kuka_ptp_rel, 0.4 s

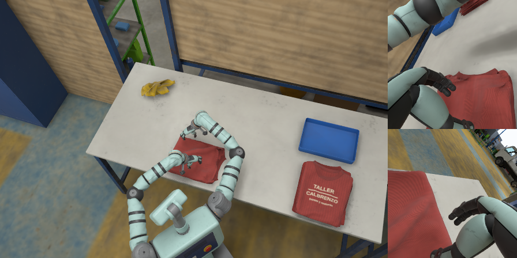R joints 73 76 -35 77 143 -101 -16, 582 -345 980, 0 0 -100, 41 91 0, 55, tips 13 6 105, 18 73 105, 3 73 105. L joints 117 7 -68 69 122 -69 10, 405 -267 983, 0 0 -100, 9 100 0, 54, tips 12 -6 104, 18 -73 105, 4 -73 105. Torso joints 156. Base. Camera -414 65 2877, 47 -21 -86, -55 -83 -9

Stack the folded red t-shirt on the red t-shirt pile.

R: PTP_REL {A1 1.31, A2 -1.67, A3 -1.04, A4 -1.29, A5 -3.31, A6 1.60, A7 2.18}
R: GRIP(59.3)
R: SET_thumb({thumb_x 0.0, thumb_y -1.7, thumb_z 0.0})
R: SET_index({index_x 0.0, index_y 1.6, index_z 0.0})
R: SET_middle({middle_x 0.0, middle_y 1.8, middle_z 0.0})
L: PTP_REL {A1 2.07, A2 4.94, A3 -4.70, A4 6.45, A5 -6.79, A6 4.86, A7 15.49}
L: GRIP(59.1)
L: SET_thumb({thumb_x 0.0, thumb_y 1.7, thumb_z 0.0})
L: SET_index({index_x 0.0, index_y -1.7, index_z 0.0})
L: SET_middle({middle_x -0.8, middle_y -1.1, middle_z 0.0})
